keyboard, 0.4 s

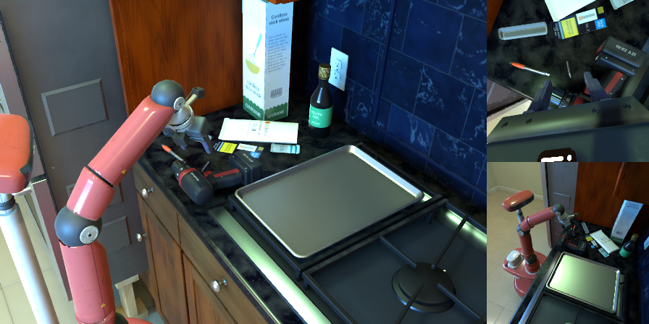R -129 764 1126, 20 89 41, 94 -6 -34, 61. Camera 1770, 0 59 81, 100 1 0

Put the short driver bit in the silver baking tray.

> d8 f9 w6 i3 e1 j2
